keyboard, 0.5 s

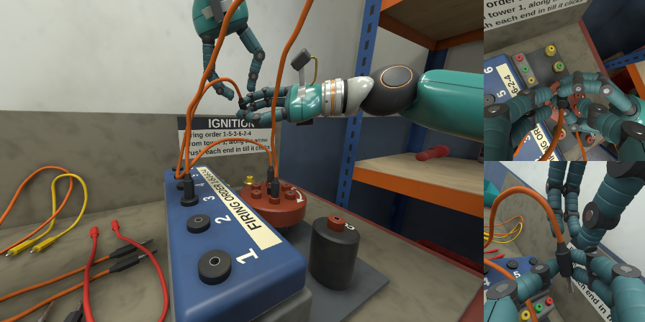R 7 -25 360, -90 9 42, 30 -57 76, 9, tips 0 -13 145, 12 13 146, -12 15 146. L -5 -69 350, 27 89 36, 96 -26 -8, 27, tips 0 23 145, 12 -21 147, -12 -21 147. Base. Head -4 13. Camera 1072, 0 23 97, 100 0 0

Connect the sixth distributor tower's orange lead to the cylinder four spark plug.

R> x9 L> d4 f24 s1
